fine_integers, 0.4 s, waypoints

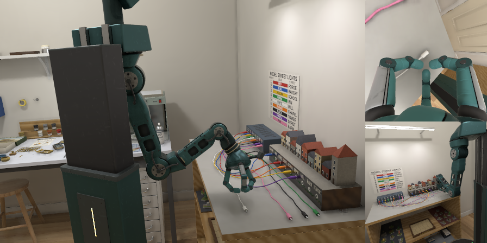R 189 -367 55, -50 -31 -81, -80 53 30, 14, tips 0 -15 136, 13 8 137, -13 8 136. Base. Camera -766 -664 572, 85 47 -24, 47 -88 -7
18935,-36684,5547,12850,-21523,122,1384,0,-1513,13645,1345,776,13664,-1299,750,13626,0,0,0

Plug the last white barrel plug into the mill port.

17384,-37723,1463,12860,-21518,140,1386,0,-1565,13615,1334,809,13629,-1266,789,13632,-3,0,-1
